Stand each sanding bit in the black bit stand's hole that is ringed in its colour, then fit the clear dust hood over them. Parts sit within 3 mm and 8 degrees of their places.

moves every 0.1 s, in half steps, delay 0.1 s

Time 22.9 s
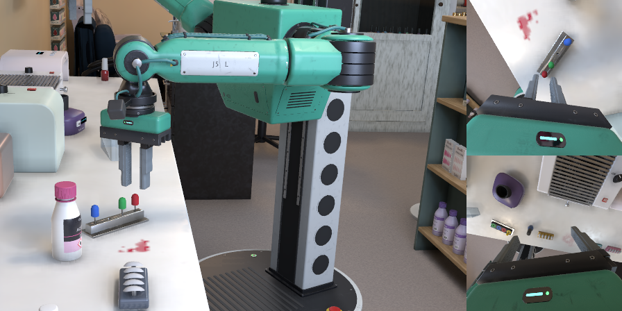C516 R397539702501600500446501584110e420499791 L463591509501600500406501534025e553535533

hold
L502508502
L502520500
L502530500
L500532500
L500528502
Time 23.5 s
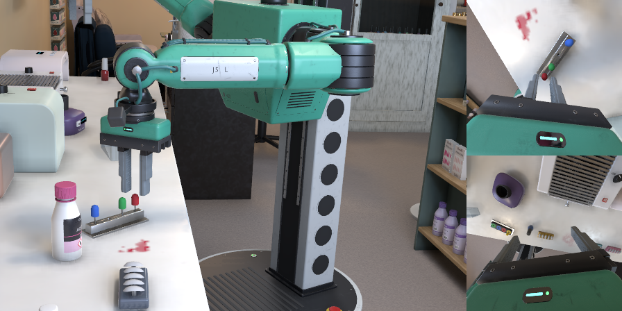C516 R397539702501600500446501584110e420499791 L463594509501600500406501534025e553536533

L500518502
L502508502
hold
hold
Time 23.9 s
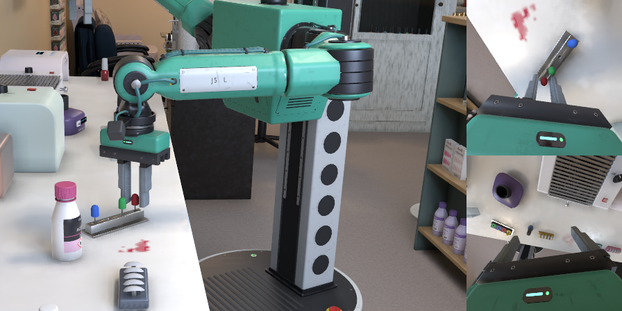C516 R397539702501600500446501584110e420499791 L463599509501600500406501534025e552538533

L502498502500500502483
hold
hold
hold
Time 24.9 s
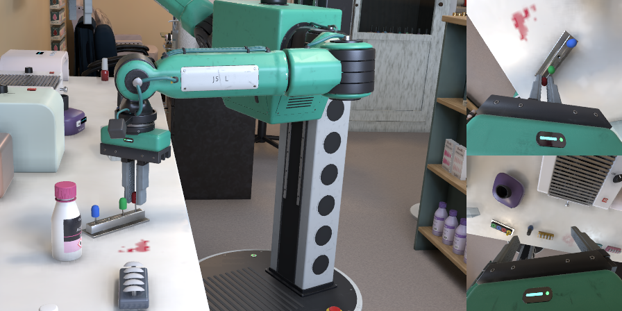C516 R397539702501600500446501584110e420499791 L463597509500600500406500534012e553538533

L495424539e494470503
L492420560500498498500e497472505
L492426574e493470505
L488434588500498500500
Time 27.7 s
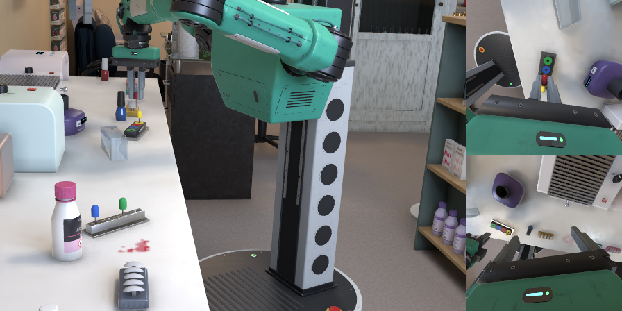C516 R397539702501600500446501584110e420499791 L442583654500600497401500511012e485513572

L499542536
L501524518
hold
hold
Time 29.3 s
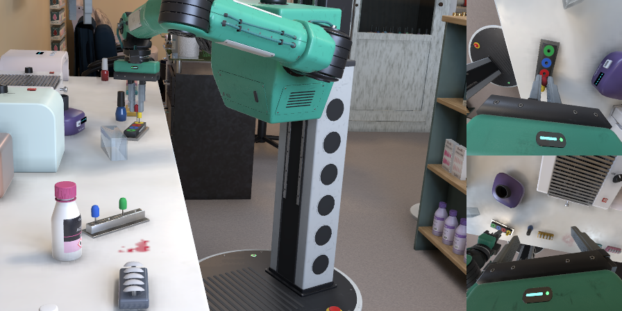C516 R397539702501600500446501584110e420499791 L441592659500600498401500510012e479519578

L503518504496500503500e492500513
L502516502492500503500
L502512500
L502512500496500501500
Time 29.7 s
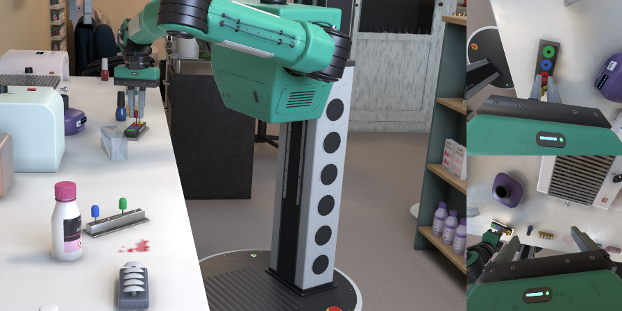C516 R397539702501600500446501584110e420499791 L441596660499600495401500510012e477519580

hold
hold
hold
L502502500500500500513
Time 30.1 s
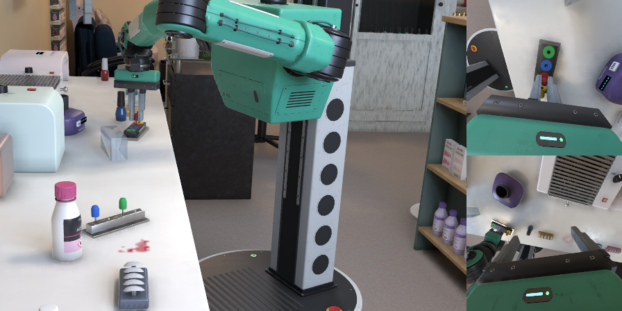C516 R397539702501600500446501584110e420499791 L441597660499600494401500510012e477519581

hold
hold
hold
hold
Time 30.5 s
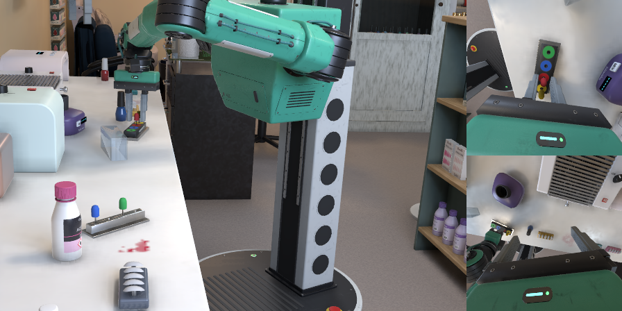C516 R397539702501600500446501584110e420499791 L441598660499600493401500510025e476519581

hold
L504474499
L503452495
L503446475
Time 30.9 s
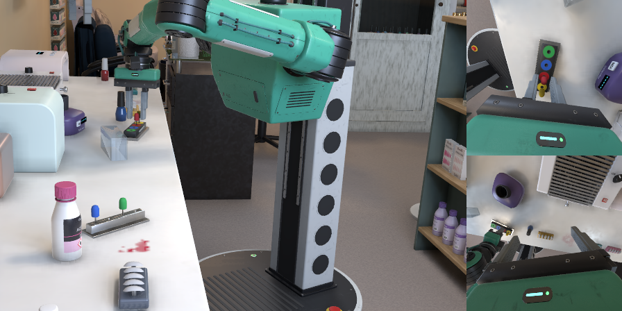C516 R397539702501600500446501584110e420499791 L441595660499600494401500510025e477519581

L505454449
L505462423e549484443
L505468406e559486433
L506474396e566496426
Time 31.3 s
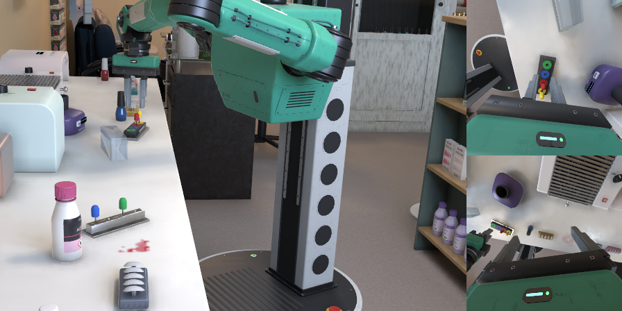C516 R397539702501600500446501584110e420499791 L442586648499600494401499510025e484514573

L507480390502500500500e571504428
L506486384
L508490384
L508494384500500500500
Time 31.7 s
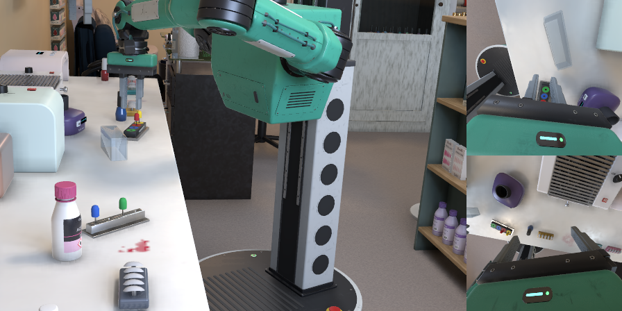C516 R397539702501600500446501584110e420499791 L443582625499600495401499510025e499514558

L506496386e573514447
L506498384502500500500e571512456
L506498384
L506502382502500500500
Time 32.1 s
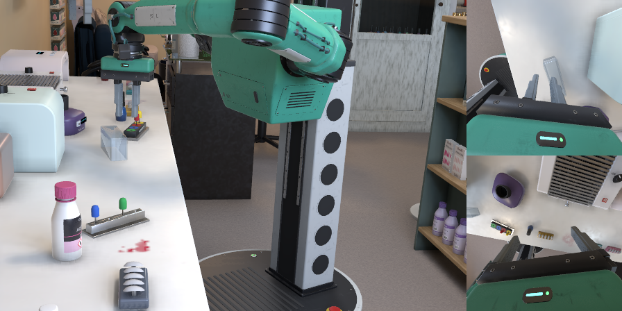C516 R397539702501600500446501584110e420499791 L444582601499600496401500510025e515517547

L506502384
L506502386e557518474
L506502386500500500500e554514478
L506504384502500502500e544514484
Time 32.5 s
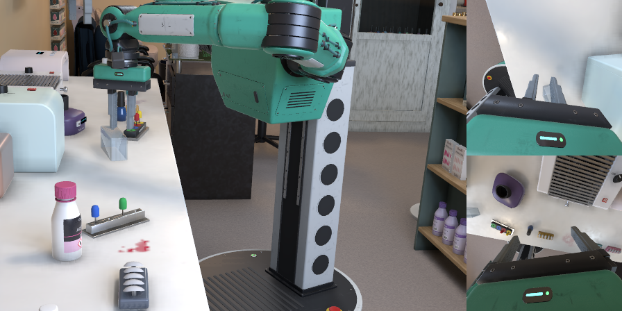C516 R397539702501600500446501584110e420499791 L445583576499600497401500511025e528522540

L506506384
L506506386
L504506386500500500500
L504508386
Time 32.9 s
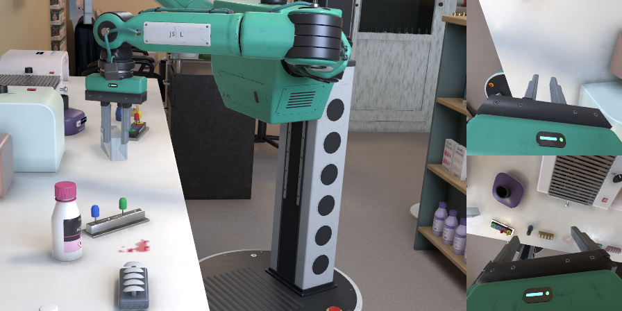C516 R397539702501600500446501584110e420499791 L447584552499600498401499511025e538525537

L504508384502500500500e510510497
L506508386e504510497
L504508386e496512499
L504512386e492514501
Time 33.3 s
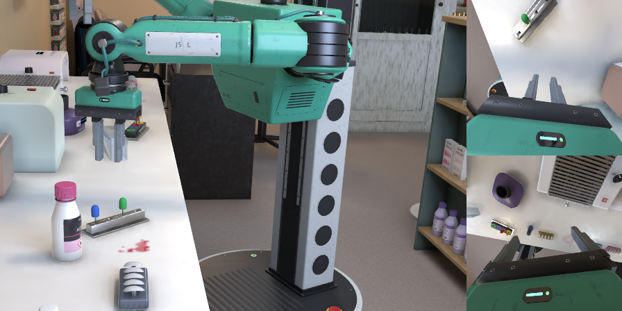C516 R397539702501600500446501584110e420499791 L448586528500600500401500511025e540528536

L504512386500500502500e482512502
L503510393
L503508403
L503508419
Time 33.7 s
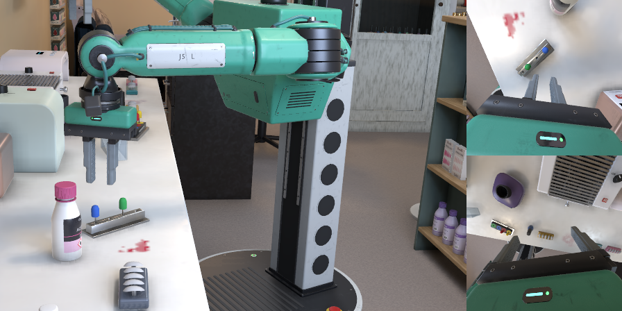C516 R397539702501600500446501584110e420499791 L449589505499600501401499511025e538531536

L501506437
L501502465
hold
L500498502
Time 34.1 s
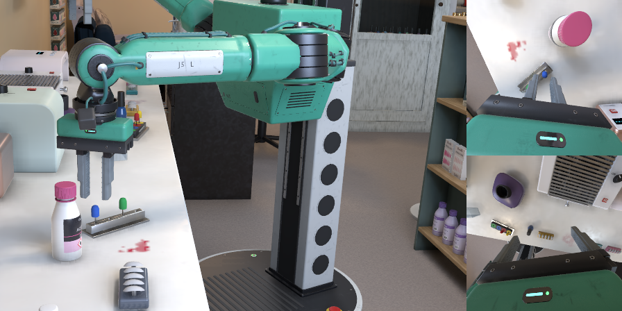C516 R397539702501600500446501584110e420499791 L450591494499600501401499511025e532533537

hold
L500500502
L500508502
L498520502
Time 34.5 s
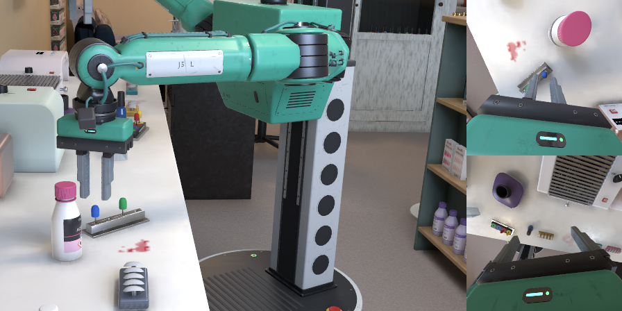C516 R397539702501600500446501584110e420499791 L449591494499600500401499511025e532533537

L498528500
L500530500e492508503
L502526502
L502518502
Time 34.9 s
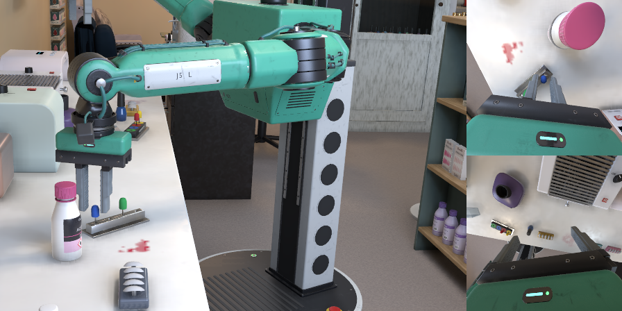C516 R397539702501600500446501584110e420499791 L449597494499600500401499511025e532535537

L502508502
hold
hold
L502498502500500500483
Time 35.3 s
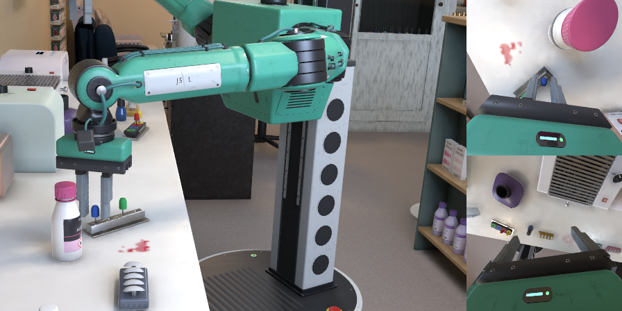C516 R397539702501600500446501584110e420499791 L449599494499600500401499511025e532536537

hold
hold
hold
L502498502500500500495
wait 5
L501498504
hold
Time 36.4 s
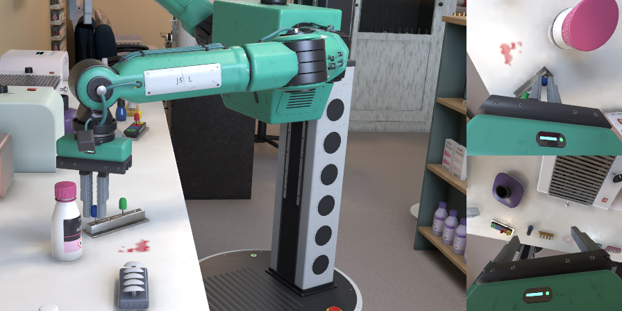C516 R397539702501600500446501584110e420499791 L449599494499600500401499511012e532536537

hold
L502498502
L502496502
L502480502
L503460504
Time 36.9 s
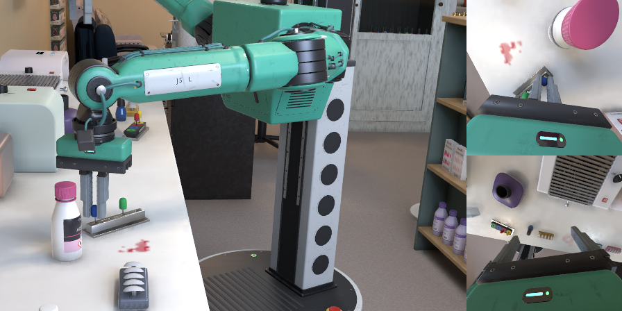C516 R397539702501600500446501584110e420499791 L449599494499600500401499511012e532536537

L502438518
L501424534
L500418555
L498422569500500500500e512462502
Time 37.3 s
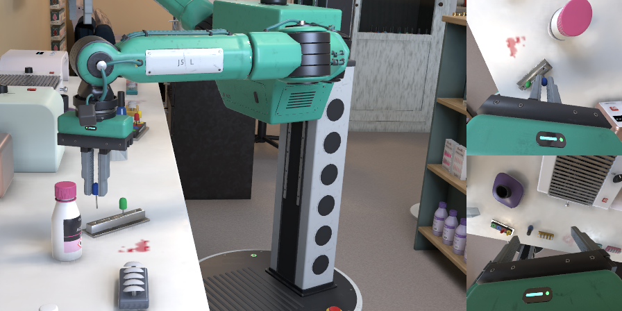C516 R397539702501600500446501584110e420499791 L449588497499600500401499511012e534532536

L497432583e517460504
L499440595
L499450605500500500500
L497456609
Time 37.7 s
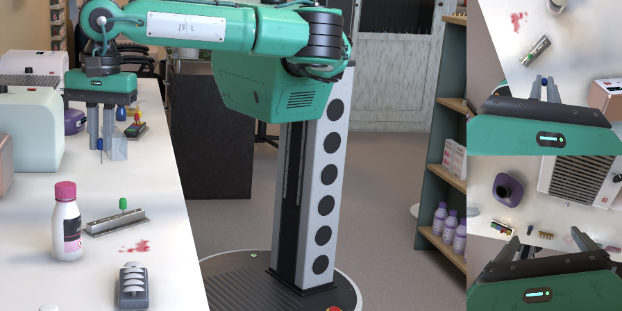C516 R397539702501600500446501584110e420499791 L448574513499600499401499511012e538524537

L497466611500500500500
L498472615e491478507
L498480617500500498500e485480508
L496484618e479478511
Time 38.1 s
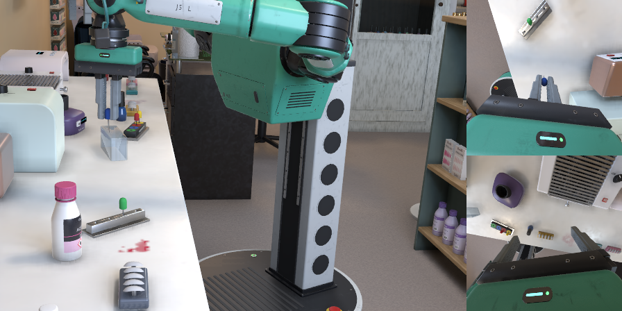C516 R397539702501600500446501584110e420499791 L447566536498600498401499511012e540520537

L496490618500500500500
L496494618
L496498618500500500500
L496502618e456482518
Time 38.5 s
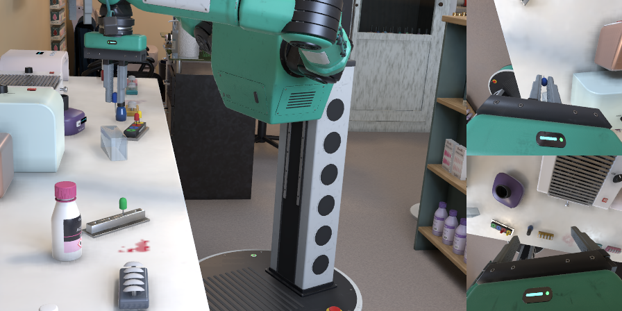C516 R397539702501600500446501584110e420499791 L445564560499600497401499511012e536516539

L496506618498500500500
L498508615
L498512615
L498514615500498500500e440484531
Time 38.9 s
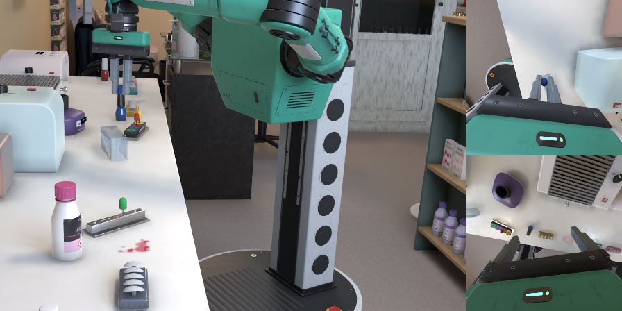C516 R397539702501600500446501584110e420499791 L444565585499600496401499511012e526513543

L498518613e435482537
L498520613498500500500e431486542
L500524613e429492544
L499528611e426494551
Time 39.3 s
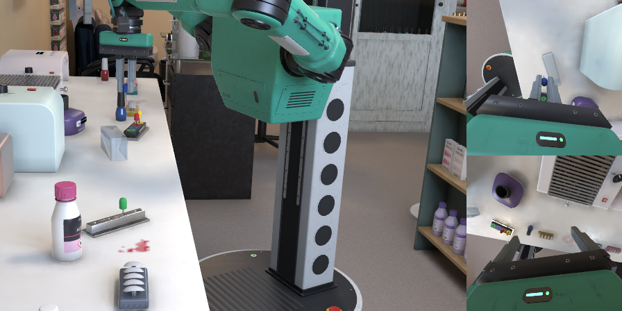C516 R397539702501600500446501584110e420499791 L443569608499600495400499510012e513509551

L499532609500500500500
L499536607
L498538601
L499542593500500502500e434508562
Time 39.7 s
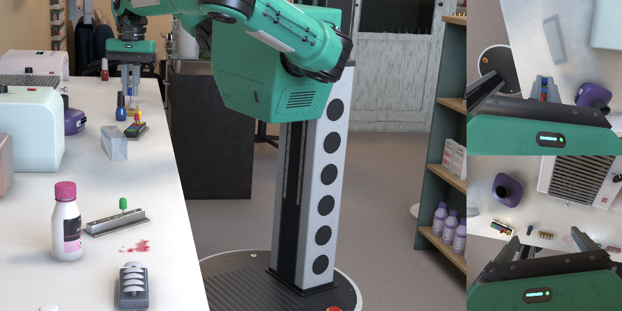C516 R397539702501600500446501584110e420499791 L442575632499600494401500510012e498509562

L499546579
L499546567
L501544548500500500500
L503538534
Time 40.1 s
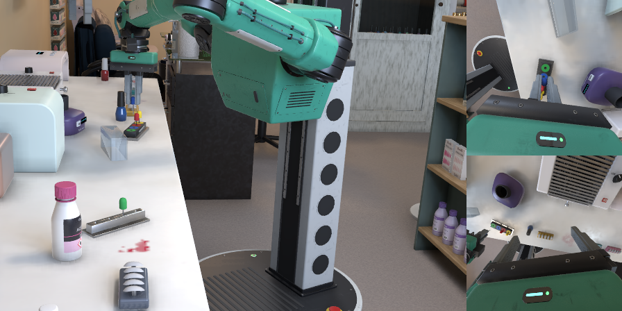C516 R397539702501600500446501584110e420499791 L441585649499600494401499510012e485511573

L502522518
hold
hold
hold
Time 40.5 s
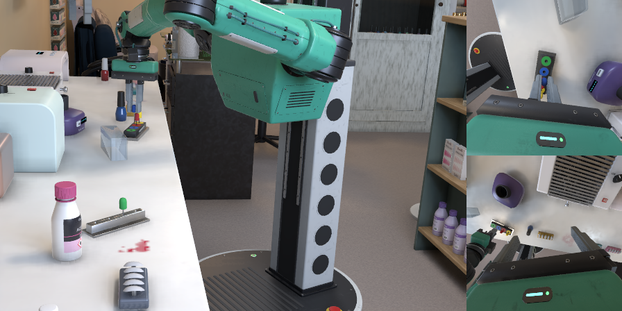C516 R397539702501600500446501584110e420499791 L440590654499600494401500510012e481514577

hold
hold
L502498498
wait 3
L501508494
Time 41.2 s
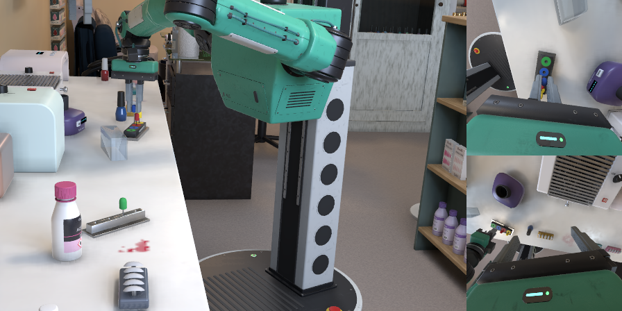C516 R397539702501600500446501584110e420499791 L440590653499600494401500510012e482514577

L503516490
L503520492
L502516500498500502500
L501516504494500503500
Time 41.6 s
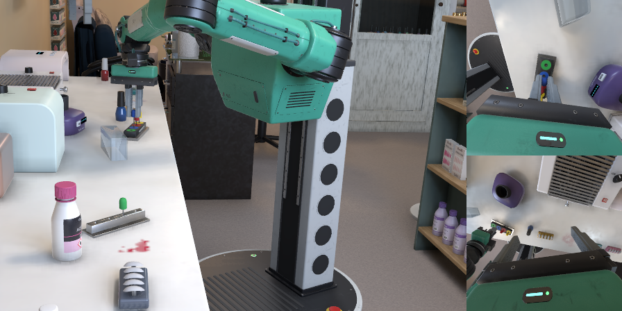C516 R397539702501600500446501584110e420499791 L440594652499600494401500510012e482516576

L503514504492500501500
L502514500492500501500e490496518
L502512500494500501500
L502506500
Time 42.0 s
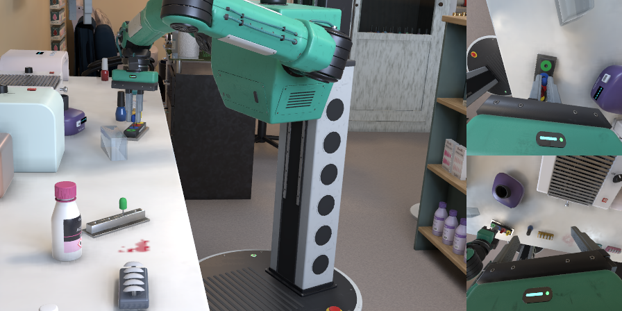C516 R397539702501600500446501584110e420499791 L440597653498599489401499510012e480516579

hold
hold
L502502500500500500513
hold
hold
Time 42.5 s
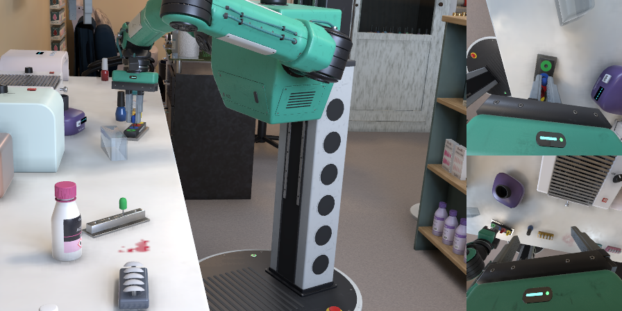C516 R397539702501600500446501584110e420499791 L440597653498599488401499510015e479515580

hold
L504498499
hold
hold
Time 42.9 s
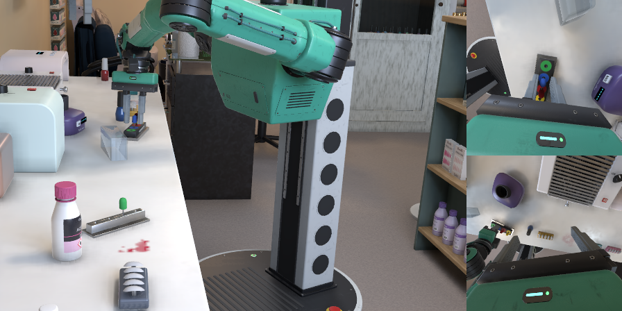C516 R397539702501600500446501584110e420499791 L440598653498599488401499510025e479515580

hold
L502476500
L503454495
L505446477
L508452454
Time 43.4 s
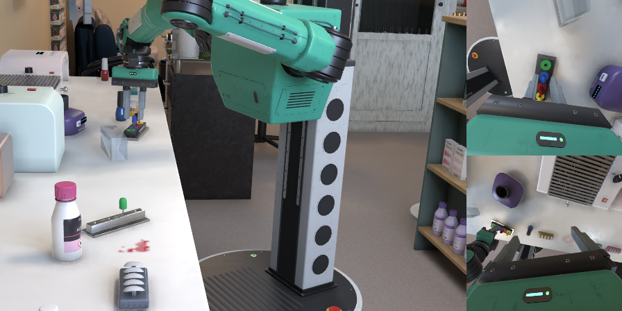C516 R397539702501600500446501584110e420499791 L440593653498599488401499510025e480513579

L509460432502500500500e547484447
L512468415e558488437
L514474401502500500500e567496430
L515480393502500500500e575504427
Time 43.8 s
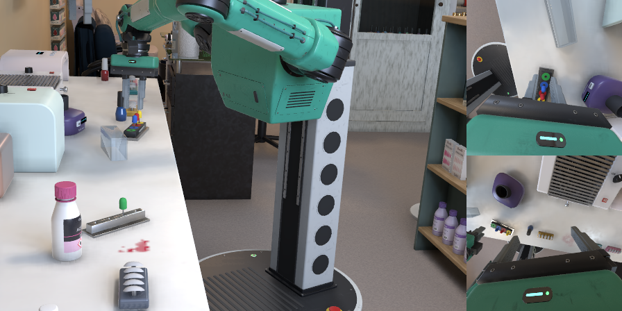C516 R397539702501600500446501584110e420499791 L442585640498599489401499510025e490510569

L515484389502500500500e579510428
L514490385502500500500e580514434
L514494385502500500500e580518438
L514496385502500500500e579522445
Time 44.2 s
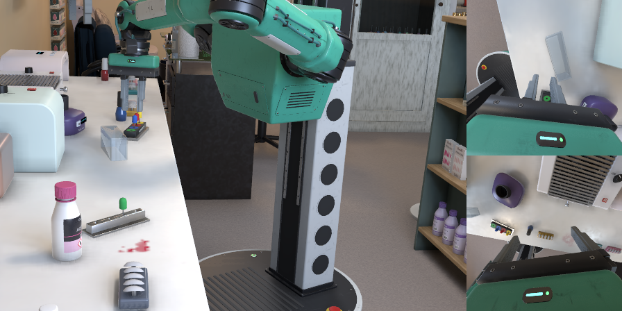C516 R397539702501600500446501584110e420499791 L445582617498600491401499510025e506511554

L516498385504500499500e580524450
L514502385e575526457
L514504385502500500500e572524464
L515504387502500500500e565524471
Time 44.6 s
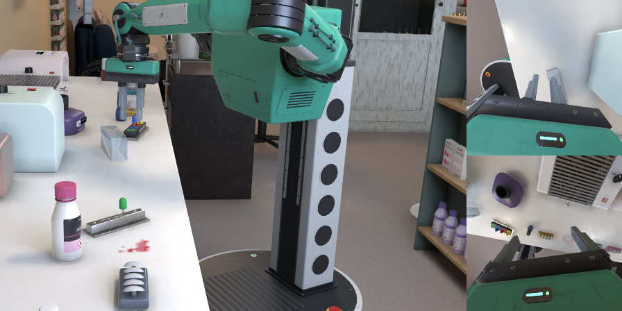C516 R397539702501600500446501584110e420499791 L448582593498600493401499510025e523516543

L515504387502500500500e561522475
L515506387502500500500e557524478
L514508385502500500500e550520483
L514508385502500500500
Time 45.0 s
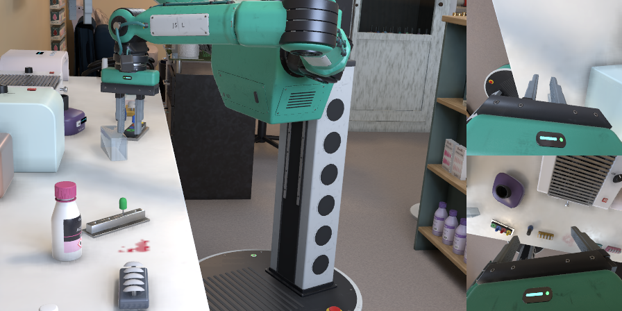C516 R397539702501600500446501584110e420499791 L451583569499600495401499510025e537520538

L515508387502500500500
L515510387502500500500
L513510387502500502500e521518493
L513510387502500502500e516512496
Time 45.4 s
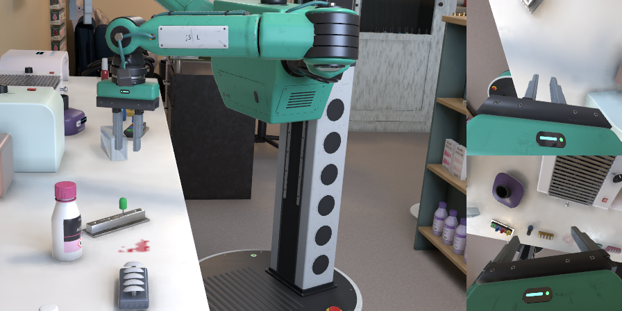C516 R397539702501600500446501584110e420499791 L454586545499600497401500511025e546525535

L513510389502500500500e508512497
L513512391e500514498
L512510397500500500500e494512499
L511510408e490512499
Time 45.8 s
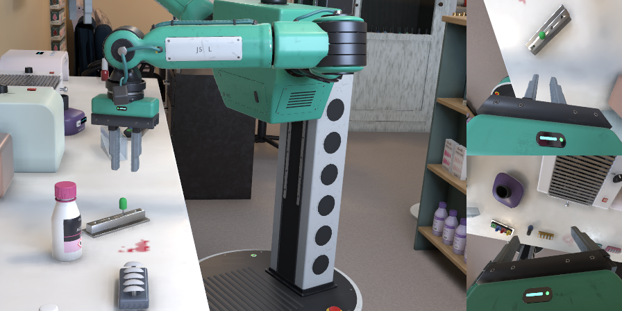C516 R397539702501600500446501584110e420499791 L457588522500600500401500511025e549528534

L510506426e486510500
L506504445e484508500
L504502469500500500500e488504502
hold
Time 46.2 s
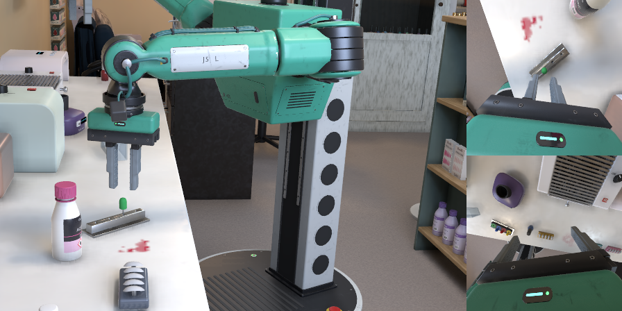C516 R397539702501600500446501584110e420499791 L459591505500600500401500511025e547530534

hold
hold
hold
hold
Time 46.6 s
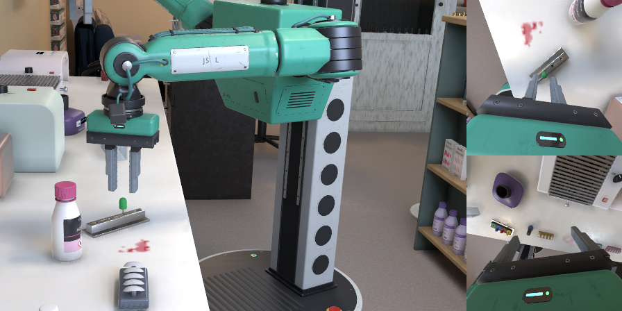C516 R397539702501600500446501584110e420499791 L459591504500600500401500511025e547530534

L500498502
L501498504
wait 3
L500508500
L502520500
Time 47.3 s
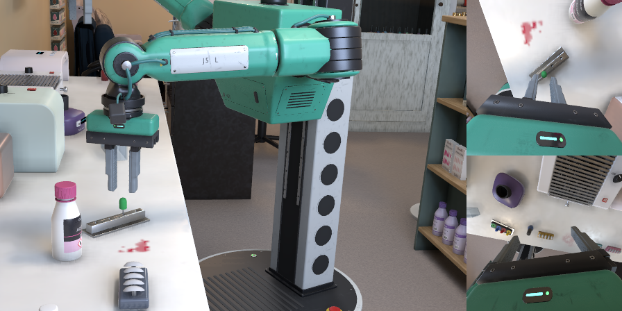C516 R397539702501600500446501584110e420499791 L459591504500600500401500511025e547530534

L502528500
L502530500
L502524502
L502518502
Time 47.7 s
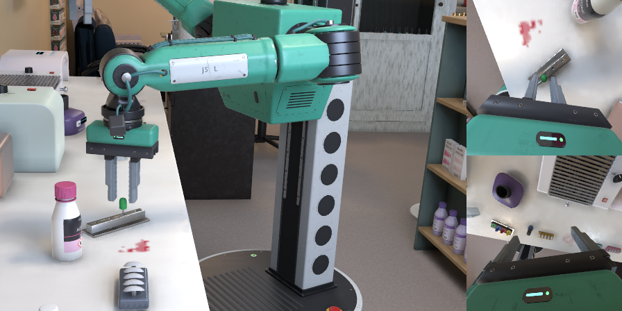C516 R397539702501600500446501584110e420499791 L459596504500600500401500511025e546532534

hold
hold
L500498502
L500498502500500500483
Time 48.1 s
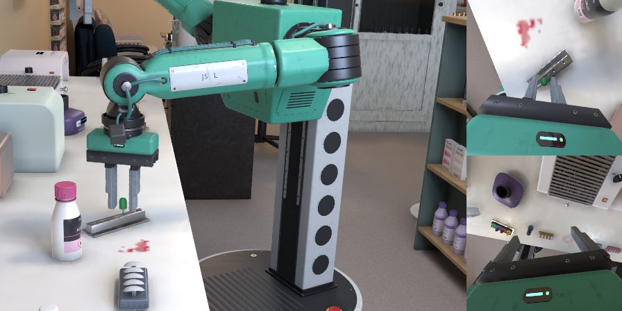C516 R397539702501600500446501584110e420499791 L459599504500600500401500511025e546533534

hold
hold
hold
hold
L502498502500500502495
